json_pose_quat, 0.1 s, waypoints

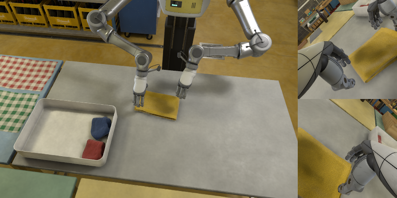R 644 -165 68, -11 1 -99, 99 -9 -11, 75, tips 11 5 134, 25 94 136, 7 97 135, -12 98 131. L 598 46 110, 0 0 -100, -96 27 0, 44, tips 14 -21 134, 24 -81 135, 6 -81 135, -11 -81 131. Base. Camera 1423 -20 1065, -61 -9 -79, -15 99 1
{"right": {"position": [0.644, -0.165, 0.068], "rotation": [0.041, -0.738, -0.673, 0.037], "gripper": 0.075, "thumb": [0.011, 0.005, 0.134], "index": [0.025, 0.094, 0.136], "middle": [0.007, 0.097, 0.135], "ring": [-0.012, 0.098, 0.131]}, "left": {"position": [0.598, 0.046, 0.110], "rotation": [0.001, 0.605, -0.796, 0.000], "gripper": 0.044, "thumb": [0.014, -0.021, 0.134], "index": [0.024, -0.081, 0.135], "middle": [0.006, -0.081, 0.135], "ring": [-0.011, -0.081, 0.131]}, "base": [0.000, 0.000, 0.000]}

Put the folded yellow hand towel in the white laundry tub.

{"right": {"position": [0.633, -0.165, 0.080], "rotation": [0.042, -0.738, -0.673, 0.040], "gripper": 0.064, "thumb": [0.013, 0.011, 0.134], "index": [0.025, 0.090, 0.135], "middle": [0.007, 0.090, 0.135], "ring": [-0.012, 0.091, 0.131]}, "left": {"position": [0.597, 0.046, 0.110], "gripper": 0.045, "thumb": [0.013, -0.020, 0.134], "index": [0.024, -0.082, 0.135]}, "base": [0.000, -0.001, 0.001]}
